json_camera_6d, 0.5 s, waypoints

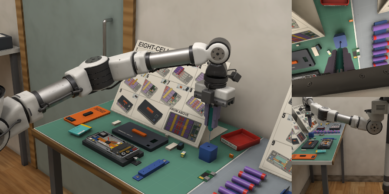R 197 77 1121, -3 93 38, 74 27 -61, 14. Base. Camera 1466, 3 -92 -38
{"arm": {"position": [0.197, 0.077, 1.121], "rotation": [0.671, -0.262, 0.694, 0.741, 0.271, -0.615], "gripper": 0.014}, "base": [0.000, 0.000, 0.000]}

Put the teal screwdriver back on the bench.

{"arm": {"position": [0.196, 0.120, 1.138], "rotation": [0.671, -0.261, 0.694, 0.741, 0.271, -0.614], "gripper": 0.000}, "base": [0.000, 0.000, 0.000]}
